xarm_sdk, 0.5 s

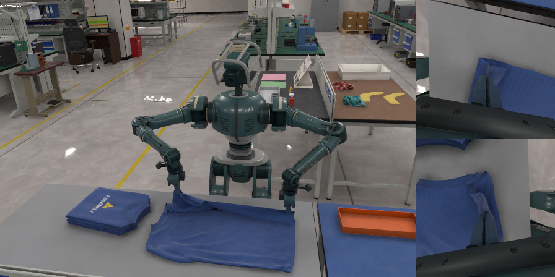R 396 -258 941, -17 0 -99, -99 0 17, 3. L 384 272 866, -19 1 -98, 98 1 -19, 4. Base. Camera 1811 210 1875, -89 -19 -41, -19 98 -4
right.set_servo_cartesian([396.1, -258.4, 941.4, 170.5, 0.2, -90.0])
right.set_gripper_position(20)
left.set_servo_cartesian([384.4, 272.0, 866.0, -168.9, -0.4, 90.4])
left.set_gripper_position(28)
base.move(0.0, 0.0, 0.0)

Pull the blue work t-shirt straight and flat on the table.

right.set_servo_cartesian([447.6, -258.5, 912.0, 165.1, 0.3, -90.0])
right.set_gripper_position(0)
left.set_servo_cartesian([407.7, 272.1, 857.7, -161.3, -0.1, 90.4])
left.set_gripper_position(48)
